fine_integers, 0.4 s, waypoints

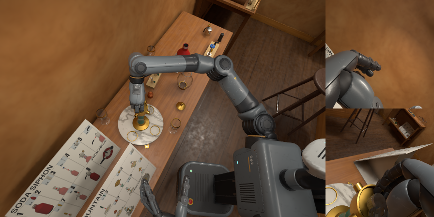R 607 -291 252, -1 -1 -100, -8 100 0, 22, tips 16 27 124, 25 66 125, 6 64 125, -13 40 66. L 477 55 495, 20 -98 7, -98 -20 -2, 96, tips 17 13 122, 29 -106 123, 6 -107 125, -18 -107 121. Base. Camera 537 85 1012, -5 -44 -90, -99 -10 10
60660,-29078,25185,1211,-31318,77,2159,1641,2726,12391,2527,6634,12465,560,6436,12516,-1310,4019,6648,47742,5478,49543,12940,-10757,14014,9600,1684,1262,12196,2906,-10595,12350,560,-10687,12460,-1800,-10704,12098,0,0,0

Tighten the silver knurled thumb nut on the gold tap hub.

60495,-29148,25093,-11351,-29287,86,227,2141,6326,10791,2317,4526,11763,560,4429,11544,-1315,4024,6179,47630,5439,49595,12942,-10764,14021,9600,1683,1261,12196,2905,-10594,12350,560,-10686,12460,-1800,-10704,12098,2,4,-10
